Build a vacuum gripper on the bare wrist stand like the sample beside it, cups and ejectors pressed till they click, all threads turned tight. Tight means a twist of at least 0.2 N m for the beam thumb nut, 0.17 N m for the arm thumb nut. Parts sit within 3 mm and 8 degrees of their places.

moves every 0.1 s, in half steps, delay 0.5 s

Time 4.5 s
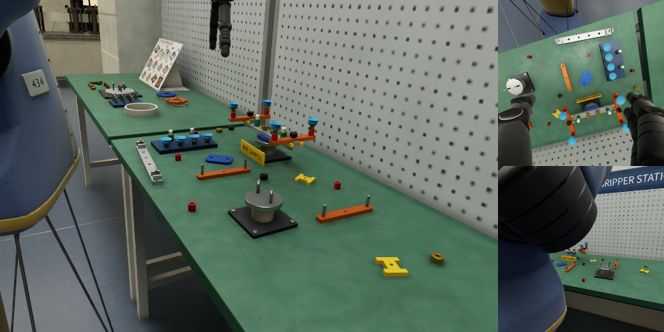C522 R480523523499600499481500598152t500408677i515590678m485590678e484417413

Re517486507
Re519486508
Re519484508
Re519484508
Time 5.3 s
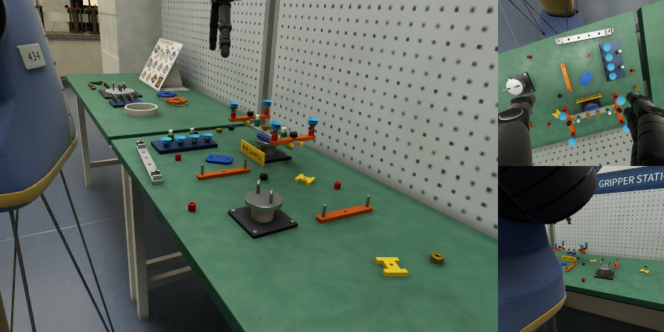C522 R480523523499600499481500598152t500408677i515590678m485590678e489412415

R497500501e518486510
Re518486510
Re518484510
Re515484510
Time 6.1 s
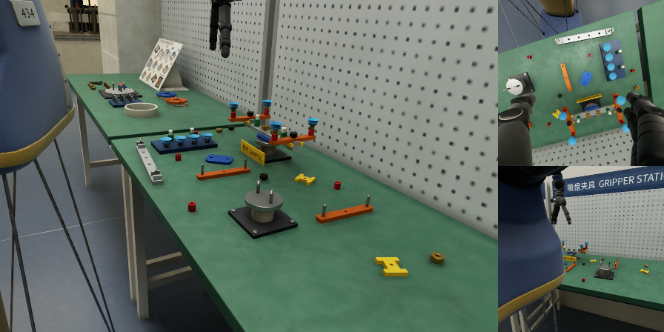C522 R480523523499600499481500598152t500408677i515590678m485590678e496403419

Re515484510
Re512484511
Re512486511
R497498501e513488509
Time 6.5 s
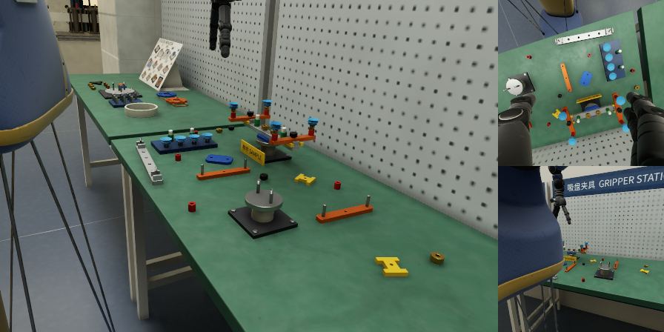C522 R480523523499600499481500598152t500408677i515590678m485590678e499399421

Re510490507
Re508492507
Re506494506
Re507494504
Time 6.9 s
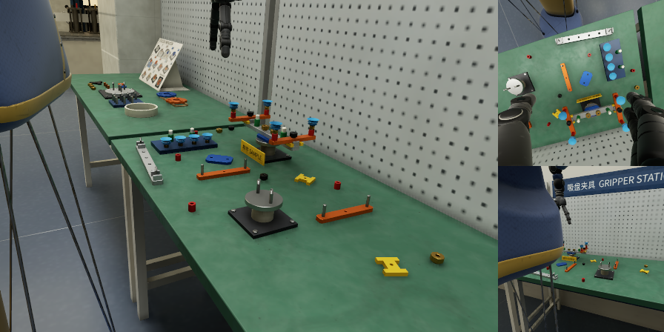C522 R480523523499600499481500598152t500408677i515590678m485590678e501395423

hold
Re504498502
R497496501
hold
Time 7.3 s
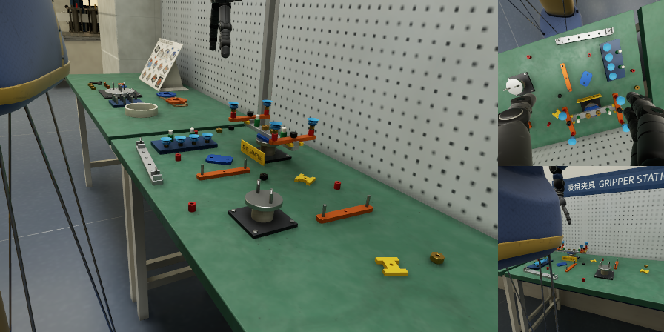C522 R480523523499600499481500598152t500408677i515590678m485590678e503392425

hold
hold
B500501501
B498508509
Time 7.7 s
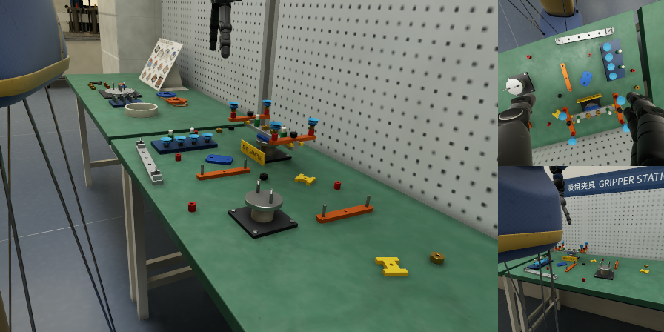C522 R480523523499600499481500598152t500408677i515590678m485590678e504391426

B495521524
B491534539
B487544552
B485551559
B485553561
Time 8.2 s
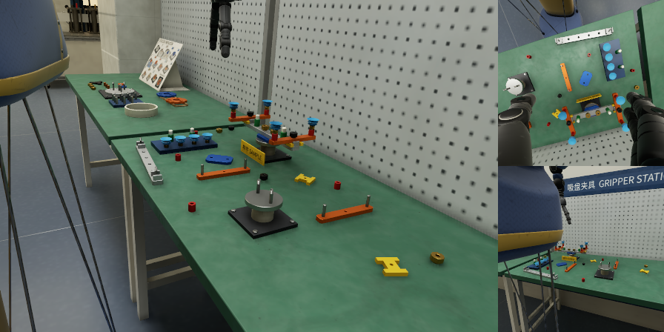C522 R480523523499600500481500598152t500408677i515590678m485590678e504391426

B486550558
B489542549
B492530535
B496516519
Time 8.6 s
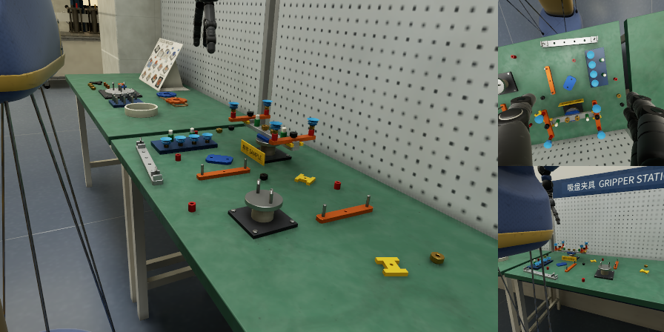C522 R463523548499600500470500596152t500408677i515590678m485590678e496391455

hold
hold
hold
hold
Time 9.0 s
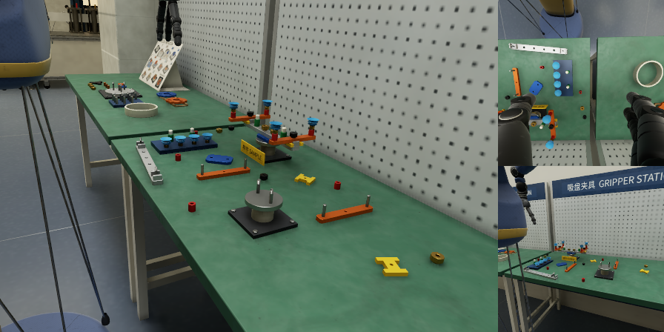C522 R430523584500600499455501589152t500408677i515590678m485590678e480390496

hold
hold
hold
hold
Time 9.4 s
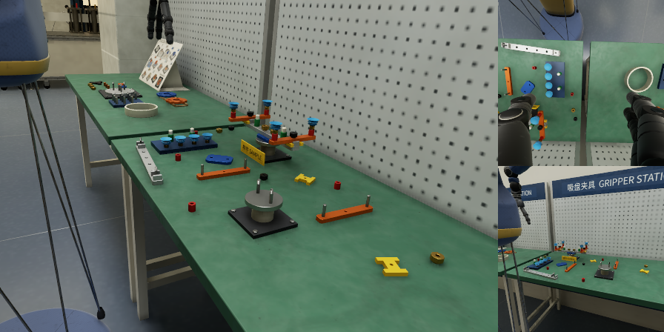C522 R424522588499600499452500588152t500408677i515590678m485590678e477390503

R502500496t500501500i500499500m500499500
R510514488500504500500t500509500i500491500m500491500
R522528476500508500500t500512500i500488500m500488500
R535544464501512499500t500511499i500489499m500489499
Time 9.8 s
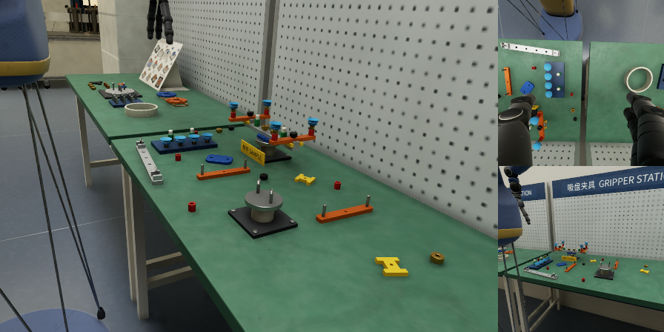C522 R424523589499600499452500588152t500408677i515590678m485590678e476390504

R545556454501514499500t500508499i500490499m500490499e546534470
R555566448501516499500t500506500i500489500m500489500e552540464
R559572441500518500500t500506500i500488500m500488500e556548460
R561574439500520500500t500506500i500488500m500488500e558552456
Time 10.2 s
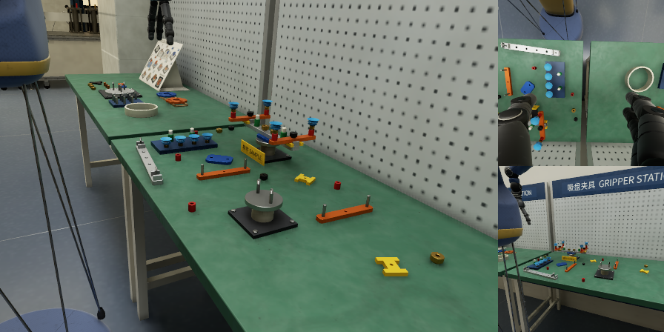C522 R425524587499600499453500588152t500411677i515587679m485587679e477391503

R564576439500520500500t500507500i500488500m500488500e555552453
R564576439499520499500t500508500i500488500m500488500
R562576441499520499500t500509500i500488500m500488500
R561576442501520499500t500509500i500488500m500488500
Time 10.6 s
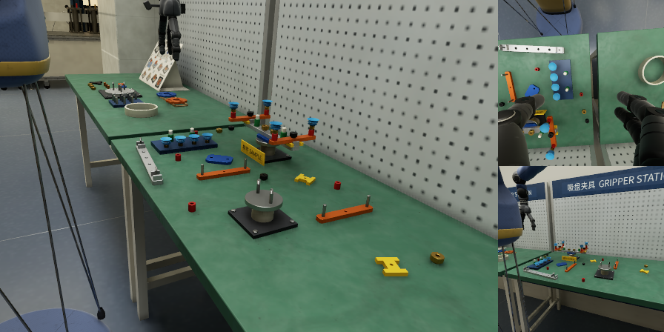C522 R435536578500600500462500593124t500425677i515571678m485571678e487399497

R562576441501520499500t500509500i500488500m500488500e547556445
R561574439499518499500t500510500i500488500m500488500e541550447
R561574439499518499500t500510500i500488500m500488500e538552447
R561576442500520500500t500511500i500490500m500490500e538556442
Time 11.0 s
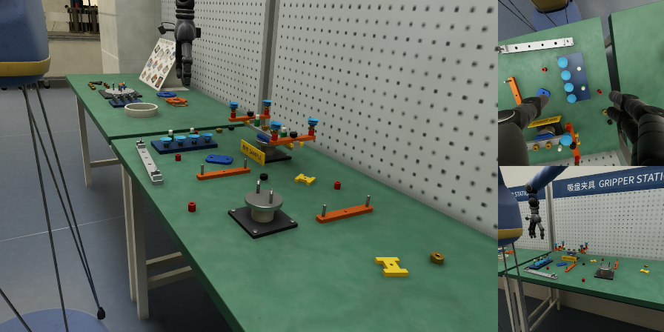C522 R449553565499600500477500597101t500433677i515556678m485556678e499410487

R559574443501520499500t500512500i500495500m500495500e535564441
R556566446500518497500t500512500i500497500m500497500e538584430
R551558452499516499500t500512500e534582432
R539548460500512500500t500509498i500491498m500491498e521556450
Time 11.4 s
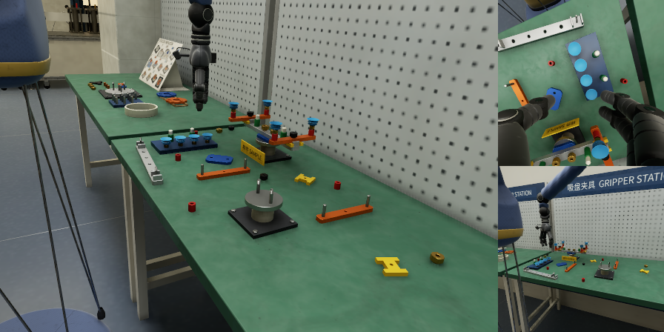C522 R464570552499600500491500600074t500445677i515542678m485542678e509422475

R528536474501508499500t500503500i500499500m500499500
R513526488500506497500t500510498i500493499m500493499
R501518499499502499500t500500501i500503501m500503501
R496512501e503520497
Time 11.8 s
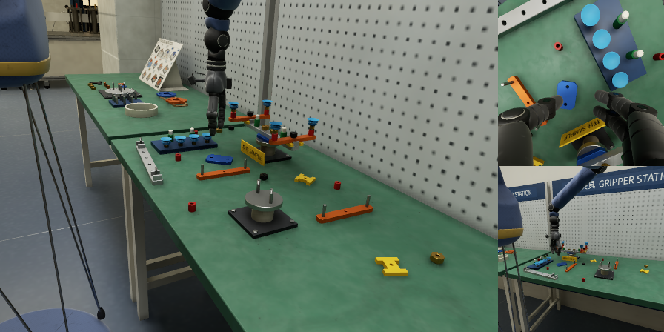C522 R477587539500600500506500600051t500459677i515533678m485533678e517436461

R497508500e506526486
Re506530483
R497502500i500501500m500501500e505530485
hold
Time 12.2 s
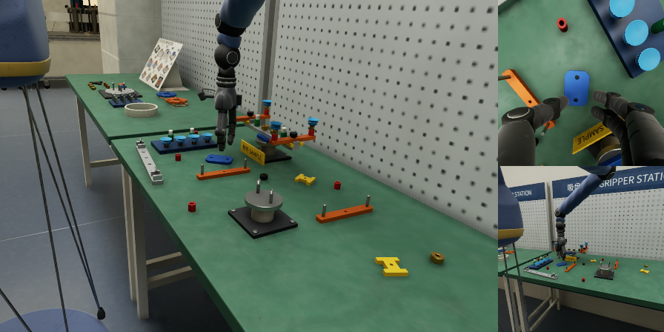C522 R484596533500600500513500599037t500468676i515528677m485528677e520445454

hold
hold
R497498500
hold
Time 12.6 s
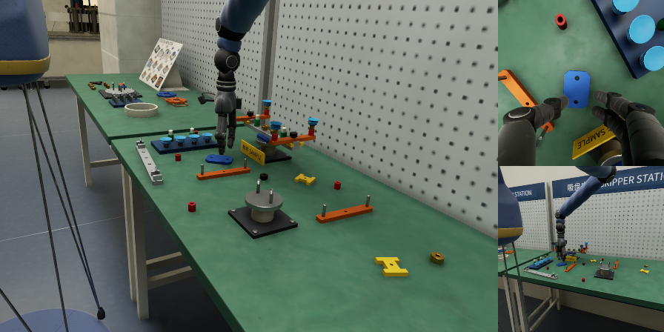C522 R484598533500600500513500599041t500467677i515531678m485531678e521450452

hold
R496496501
hold
hold
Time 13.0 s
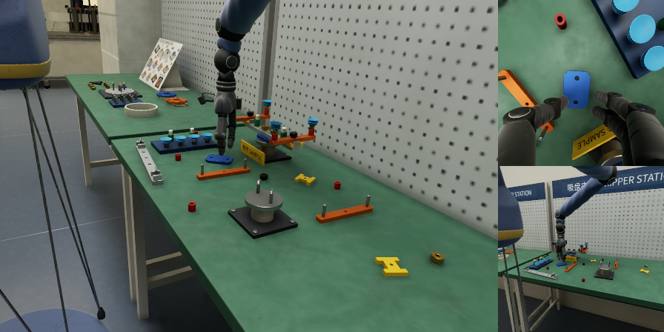C522 R484599533500600500513500599041t500467677i515531678m485531678e521452451

hold
R489506497
R480516491
R482522492
R487520495
